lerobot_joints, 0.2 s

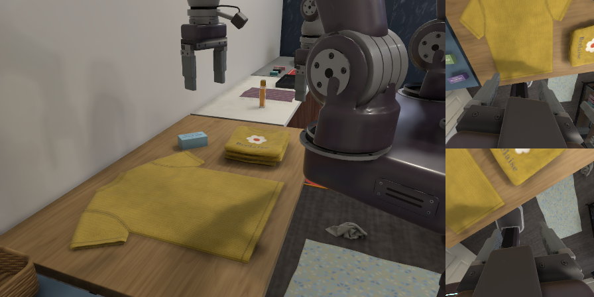R joints -3 1 31 114 -1 34 -1, 356 -173 264, -1 -1 -100, 8 -100 1, 81. L joints -7 18 5 107 0 51 11, 430 142 336, 0 0 -100, 7 -100 0, 82. Torso joints 795. Base. Camera -156 643 504, 67 -63 -40, -69 -73 0
{"right_j1.pos": -3.4, "right_j2.pos": 0.9, "right_j3.pos": 31.2, "right_j4.pos": 113.8, "right_j5.pos": -0.6, "right_j6.pos": 34.3, "right_j7.pos": -0.7, "right_grip.pos": 86, "left_j1.pos": -7.1, "left_j2.pos": 17.5, "left_j3.pos": 4.8, "left_j4.pos": 106.8, "left_j5.pos": 0.3, "left_j6.pos": 50.8, "left_j7.pos": 10.8, "left_grip.pos": 87, "t1.pos": 795.4, "forward.pos": 0.0, "left.pos": 0.0, "turn_left.pos": 0.0}

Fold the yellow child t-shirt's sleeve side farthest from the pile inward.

{"right_j1.pos": -9.5, "right_j2.pos": 4.9, "right_j3.pos": 31.6, "right_j4.pos": 112.2, "right_j5.pos": 0.0, "right_j6.pos": 31.2, "right_j7.pos": 2.9, "right_grip.pos": 84, "left_j1.pos": -1.8, "left_j2.pos": 19.1, "left_j3.pos": 5.5, "left_j4.pos": 106.3, "left_j5.pos": 0.0, "left_j6.pos": 48.9, "left_j7.pos": 7.7, "left_grip.pos": 86, "t1.pos": 793.7, "forward.pos": 0.1, "left.pos": -0.1, "turn_left.pos": 0.0}
